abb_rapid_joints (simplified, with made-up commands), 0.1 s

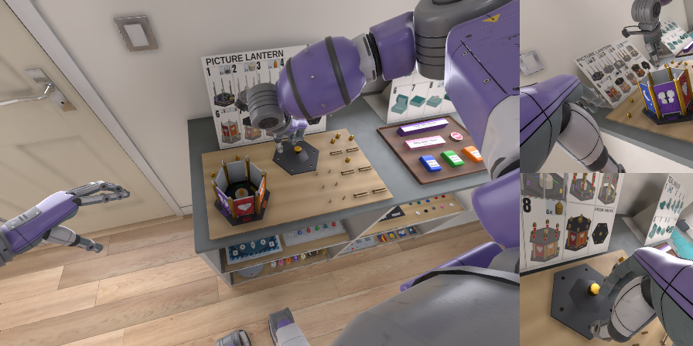R joints 108 37 -125 102 -120 85 -41, 470 -249 945, -2 -2 -100, 41 -91 1, 35, tips 15 22 125, 23 72 125, 6 72 126, -10 40 66. L joints 3 32 16 119 85 -72 -35, 366 207 993, 12 -45 -88, -67 62 -40, 96, tips 15 12 123, 21 -106 124, 4 -106 125, -13 -107 122. Torso joints 516. Base. Head -21 55. Camera 99 -26 1401, 54 -20 -82, -35 -94 0
T_ROB_R: MoveAbsJ [108.1,37.3,-125.5,102.4,-119.8,85.3,-41.1], v10, fine, tool0;
T_ROB_R: g_MoveTo 35.5;
T_ROB_R: Set_thumb [14.6,21.5,124.7];
T_ROB_R: Set_index [23.4,71.9,125.3];
T_ROB_R: Set_middle [6.4,72.0,125.7];
T_ROB_R: Set_ring [-10.0,40.4,65.8];
T_ROB_L: MoveAbsJ [3.4,32.2,16.4,118.8,84.9,-71.8,-35.2], v10, fine, tool0;
T_ROB_L: g_MoveTo 96.0;
T_ROB_L: Set_thumb [15.0,12.0,123.1];
T_ROB_L: Set_index [21.1,-105.7,124.2];
T_ROB_L: Set_middle [4.0,-106.2,125.3];
T_ROB_L: Set_ring [-12.5,-106.9,121.5];
Set_torso [515.6];
Set_base [0.0,0.0,0.0];
Set_head [-20.6,54.8];

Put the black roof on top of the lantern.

T_ROB_R: MoveAbsJ [104.9,41.6,-124.2,97.0,-123.8,81.0,-46.6], v300, fine, tool0;
T_ROB_R: g_MoveTo 35.6;
T_ROB_R: Set_thumb [14.8,21.6,124.7];
T_ROB_R: Set_middle [6.4,72.1,125.7];
T_ROB_R: Set_ring [-9.9,40.4,65.7];
Set_base [0.1,0.0,0.0];
